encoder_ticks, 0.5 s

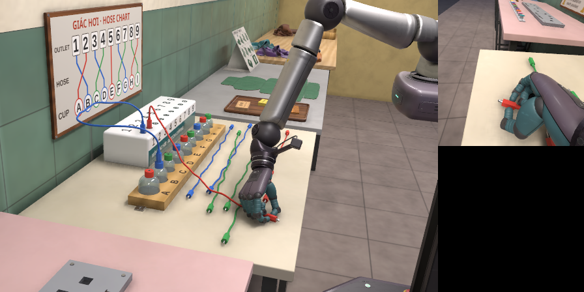R joints -21 80 9 77 -102 -34 75, 441 376 -5, -40 20 -89, 43 90 1, 6, tips 19 29 105, 19 56 107, 7 43 74, -10 40 66, -21 39 60. Torso joints 795. Base. Camera 369 1385 566, 19 -92 -35, -97 -23 6
1805,2956,2154,2929,890,1660,2899,6,19,29,105,19,56,107,7,43,74,-10,40,66,-21,39,60,795,0,0,2048

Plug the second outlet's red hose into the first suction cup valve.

1805,2961,2153,2928,889,1662,2899,0,19,51,96,22,40,97,7,43,69,-10,40,61,-20,39,56,795,0,0,2048
